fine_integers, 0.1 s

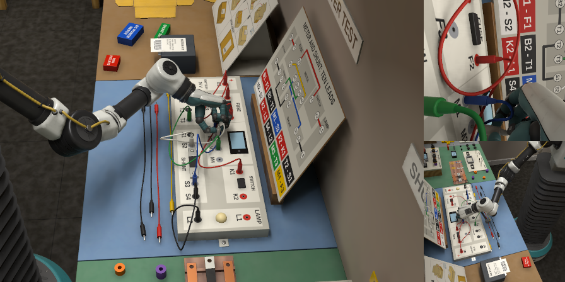R 344 -674 62, -49 -47 -73, 64 -77 6, 0, tips 16 36 106, 18 57 108, 7 45 63, -10 44 56, -22 42 51. Base. Camera -770 -922 1131, 70 17 -69, 27 -96 3
34351,-67375,6229,25265,8795,-9532,0,1599,3605,10601,1842,5672,10848,656,4539,6279,-1019,4370,5551,-2206,4230,5063,0,0,0

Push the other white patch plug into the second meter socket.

34774,-67106,6067,25139,8852,-9550,41,1962,5389,9508,2241,3853,9629,658,4539,6294,-1037,4354,5556,-2168,4229,5069,-2,2,3
